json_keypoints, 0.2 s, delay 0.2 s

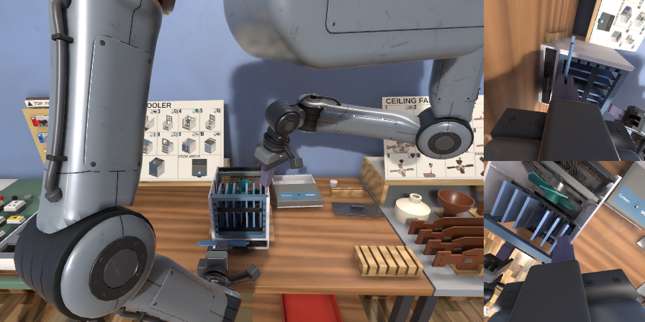R 305 -24 205, 24 9 -97, 36 -93 0, 0. L 238 136 73, 90 -39 -21, 19 -9 98, 3. Base. Camera -309 277 608, 84 -32 -44, -36 -93 -3
{"right": {"points": [275.8, -35.4, 321.0, 301.5, -14.9, 205.1, 308.8, -33.5, 205.2]}, "left": {"points": [130.8, 183.1, 98.5, 240.5, 135.3, 84.2, 236.1, 137.2, 61.8]}, "base": [0.0, 0.0, 0.000]}

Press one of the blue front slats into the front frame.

{"right": {"points": [275.4, -36.6, 314.1, 300.7, -16.0, 198.2, 308.0, -34.7, 198.2]}, "left": {"points": [137.6, 131.0, 67.3, 247.8, 83.3, 76.3, 247.6, 83.4, 56.1]}}
